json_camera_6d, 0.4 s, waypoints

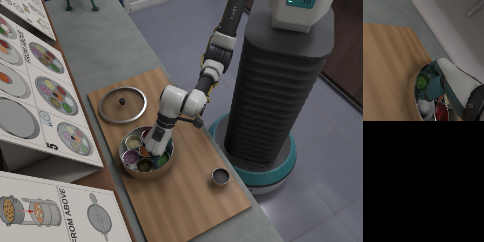R -65 127 944, 2 59 80, -54 68 -49, 34, tips 15 14 124, 15 80 125, 6 45 63, -10 43 56, -22 42 51. Base. Camera 886, -2 -59 -80
{"arm": {"position": [-0.065, 0.127, 0.944], "rotation": [0.839, 0.429, -0.335, -0.544, 0.681, -0.490], "gripper": 0.034, "thumb": [0.015, 0.014, 0.124], "index": [0.015, 0.080, 0.125], "middle": [0.006, 0.045, 0.063], "ring": [-0.010, 0.043, 0.056], "little": [-0.022, 0.042, 0.051]}, "base": [0.000, 0.000, 0.000]}

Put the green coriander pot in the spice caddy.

{"arm": {"position": [-0.065, 0.128, 0.946], "rotation": [0.839, 0.429, -0.336, -0.545, 0.679, -0.492], "gripper": 0.040, "thumb": [0.015, 0.010, 0.124], "index": [0.015, 0.083, 0.125], "middle": [0.006, 0.045, 0.063], "ring": [-0.011, 0.043, 0.056], "little": [-0.021, 0.041, 0.052]}, "base": [0.000, 0.000, 0.001]}
